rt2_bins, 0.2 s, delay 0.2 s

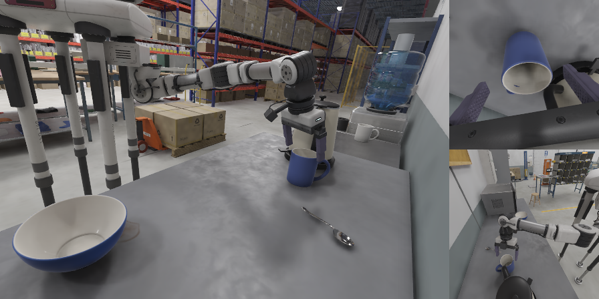R 759 -461 113, 33 11 -94, -34 94 -1, 110. Camera 452 -1009 321, 14 92 -37, 99 -11 8

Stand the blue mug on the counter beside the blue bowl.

0 133 130 113 128 128 128 93
